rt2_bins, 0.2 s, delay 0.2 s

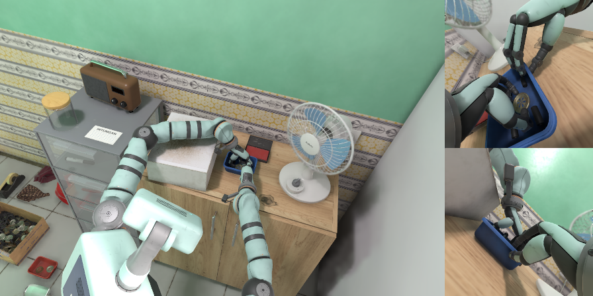R 700 265 43, 42 59 -70, 41 56 72, 7, tips 13 30 104, 18 49 105, 4 50 105. L 712 317 4, -7 -10 -99, -83 56 0, 21, tips 14 -15 91, 14 -61 92, 5 -37 57. Camera 181 -351 953, 39 60 -70, 88 -47 8

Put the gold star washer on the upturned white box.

0 128 128 128 128 128 128 246 128 128 128 128 127 128 128 128 128 128 128 137 128 128 128 235 128 128 128 128 128 128 128 128 127
